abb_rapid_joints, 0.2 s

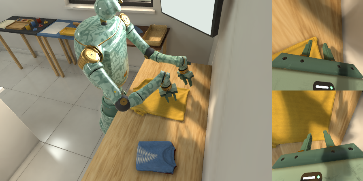R joints 58 27 -65 96 78 -102 -20, 523 -108 109, 28 9 -96, 90 33 29, 40. L joints 43 0 -26 70 40 -102 115, 606 116 69, 36 -1 -93, 80 -51 31, 37. Torso joints 353. Base. Camera 637 -910 1015, -29 64 -71, 94 34 -9
T_ROB_R: MoveAbsJ [58.4,27.0,-65.0,95.7,78.1,-102.3,-19.7], vmax, fine, tool0;
T_ROB_R: g_MoveTo 39.5;
T_ROB_L: MoveAbsJ [43.4,0.2,-25.6,70.4,39.6,-102.4,114.9], vmax, fine, tool0;
T_ROB_L: g_MoveTo 36.5;
Set_torso [353.4];
Set_base [0.0,0.0,0.0];

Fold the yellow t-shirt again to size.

T_ROB_R: MoveAbsJ [58.6,26.6,-66.6,100.2,82.1,-105.2,-20.0], vmax, fine, tool0;
T_ROB_L: MoveAbsJ [43.1,1.3,-26.7,71.9,41.2,-103.3,109.9], vmax, fine, tool0;
Set_base [0.1,0.0,0.0];
